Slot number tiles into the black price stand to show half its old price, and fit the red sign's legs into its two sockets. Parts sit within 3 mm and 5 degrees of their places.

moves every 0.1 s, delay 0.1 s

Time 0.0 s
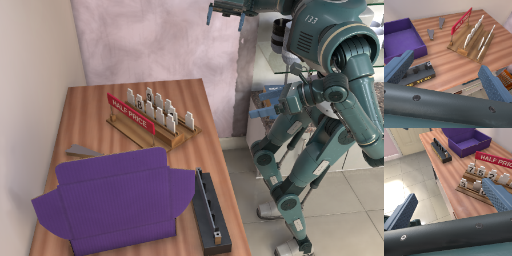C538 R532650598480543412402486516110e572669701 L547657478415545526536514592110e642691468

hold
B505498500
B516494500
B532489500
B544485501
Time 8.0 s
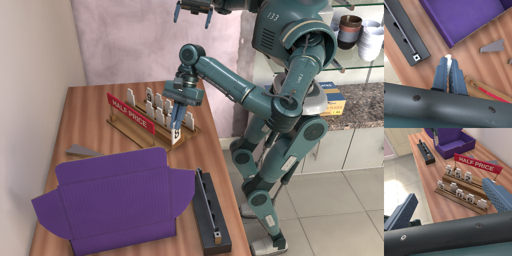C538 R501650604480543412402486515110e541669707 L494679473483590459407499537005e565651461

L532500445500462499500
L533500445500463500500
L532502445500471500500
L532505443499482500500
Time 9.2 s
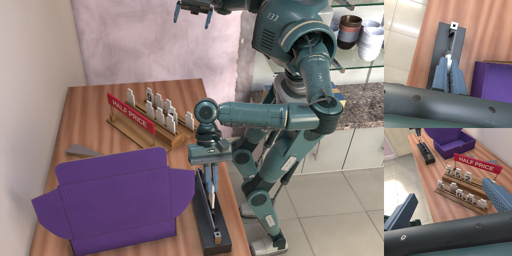C538 R501650604480543412402486515110e541669707 L518695431509590456402500480005e587648455

hold
L499500500
L497501498
L496502497
L497504498
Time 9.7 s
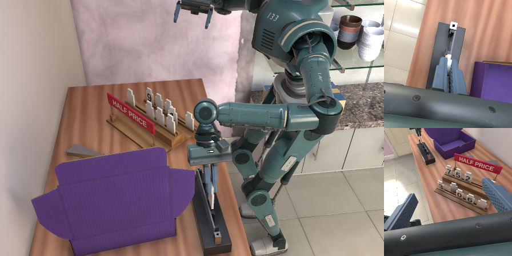C538 R501650604480543412402486515110e541669707 L517695430509590456402500480005e586648455

L499505499
L500506500
L500506500
L500506500
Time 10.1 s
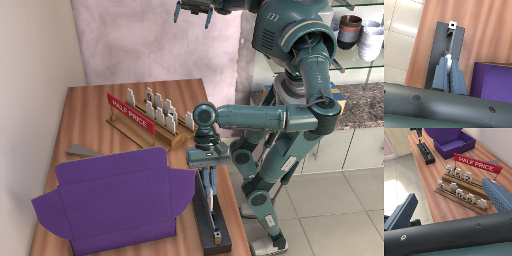C538 R501650604480543412402486515110e541669707 L516697430509590456402500480005e586649455

L500504500
hold
hold
L499501500
L500507500
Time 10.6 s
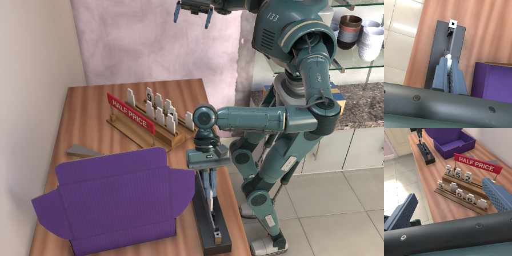C538 R501650604480543412402486515110e541669707 L516698430509590456402500480005e586649455

L500514500
L500520500
L500520501
L500515501
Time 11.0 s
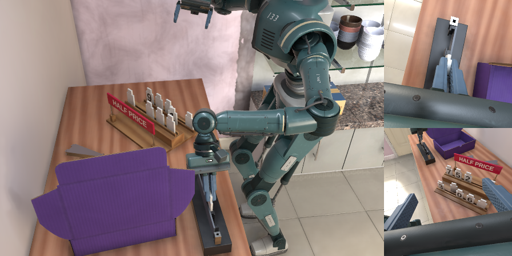C538 R501650604480543412402486515110e541669707 L516705430509589456402500480005e586650455

L500508500
L500505500
hold
hold
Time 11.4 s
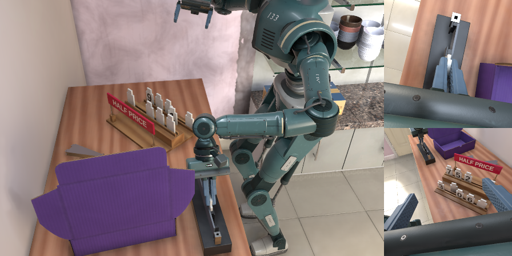C538 R501650604480543412402486515110e541669707 L517706430509589456402500480005e586651455

L500501499500500500500
hold
hold
hold
L500500500
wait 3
L500500500500500500515
hold
hold
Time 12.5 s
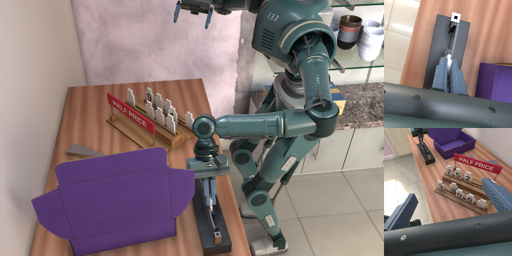C538 R501650604480543412402486515110e541669707 L517706430509589456402500480011e586651455

hold
L500498500
L500490500
L499480503
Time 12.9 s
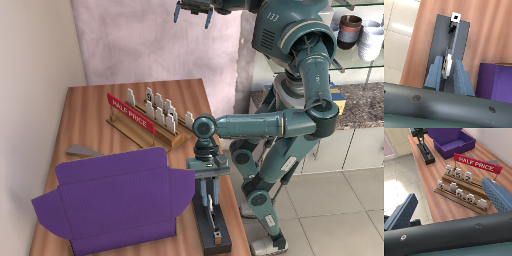C538 R501650604480543412402486515110e541669707 L517706430509589456402500480020e586650455

L495471516
L491470532501502500500
L485480550502507500500
L481493561503515500500
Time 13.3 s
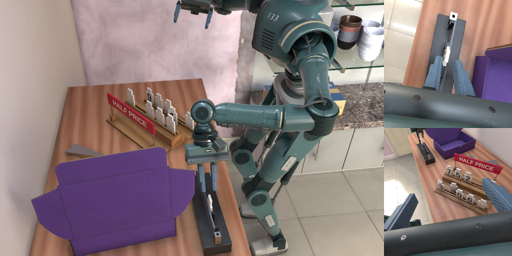C538 R501650604480543412402486515110e541669707 L514695439507590456402499482020e583650456

L479500564506526500500
L480501562508536499500
L481501561509540498500
L481502561509541497500
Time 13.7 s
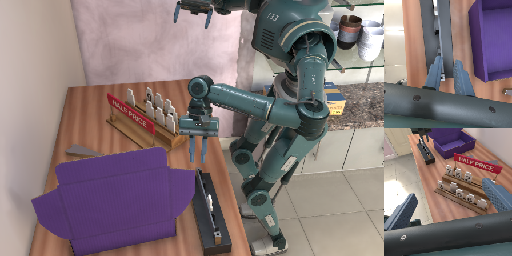C538 R501650604480543412402486515110e541669707 L506694465492593465403500523020e578652457

L482501561508541496500
L482501561507541495500e473504509
L483500561506541494500
L484500561506541493500
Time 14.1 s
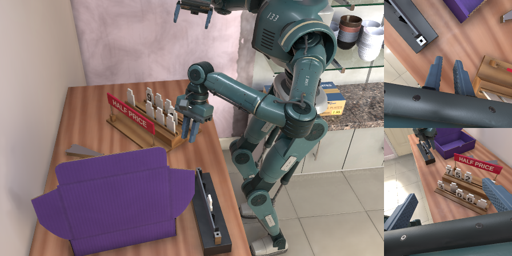C538 R501650604480543412402486515110e541669707 L498695491482597483432500573020e567654461

L485500561504541492500
L485500560503541491500
L485500559502541491500
L486501558500541491500
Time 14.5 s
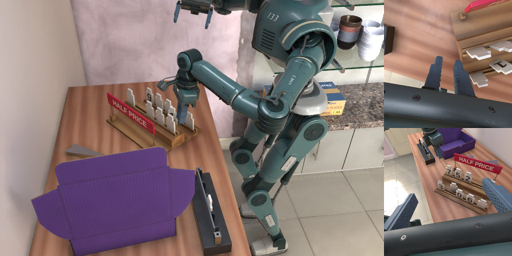C538 R501650604480543412402486515110e541669707 L492695516489599499485500599020e549657471

L486503558499541491500
L486507556498539492500e458488541
L486515553497533493500e464490542
L487522546497525496500
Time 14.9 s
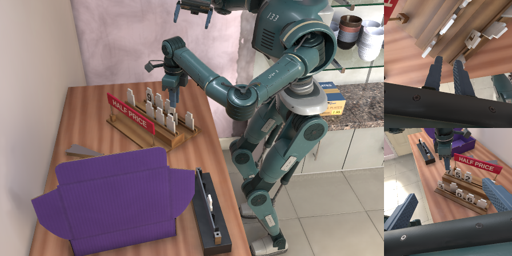C538 R501650604480543412402486516110e541669707 L486697540502600500541500591020e532654489

L492527530499513498500
L497525512
L500516502501500500500
hold
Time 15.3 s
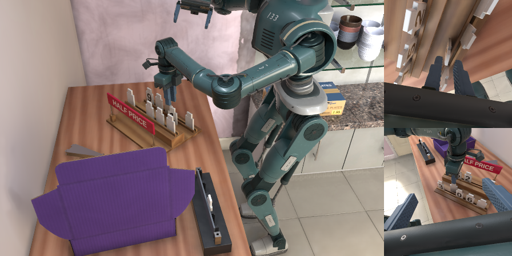C538 R501650604480543412402486515110e541669707 L483707551505600497556499583020e528658496

hold
L500500500
L500501500
L500505499500501500500
L501510499
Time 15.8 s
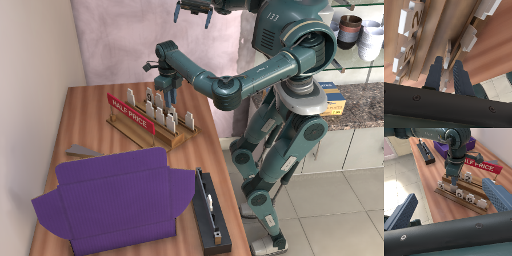C538 R501650604480543412402486515110e541669707 L483708551505600498556499583020e529658496

L501515499
L500518500
L500517500
L500512500
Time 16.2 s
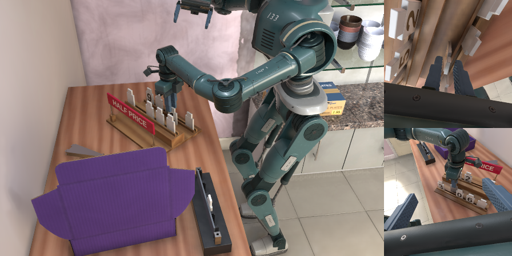C538 R501650604480543412402486515110e541669707 L483714551505600498556499583020e529661496

L500506500
hold
hold
L500499500500501500480
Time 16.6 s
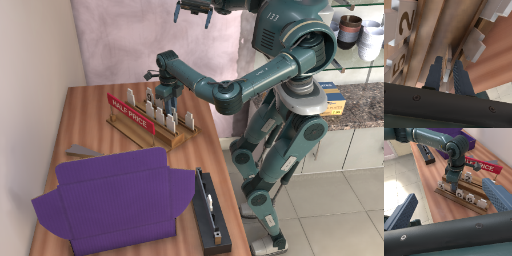C538 R501650604480543412402486515110e541669707 L483717551505600498557499583020e530662496

hold
hold
L500500500
hold
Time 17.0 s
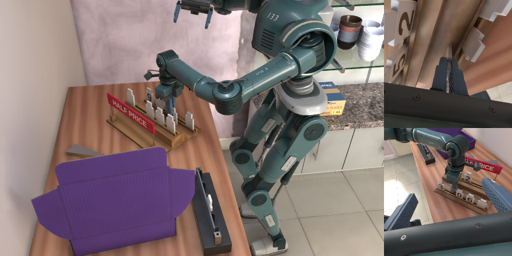C538 R501650604480543412402486515110e541669707 L483717551505600498557499582006e529662496

L500493500
L500482500
L501465496500495500500
L503450491500488500500
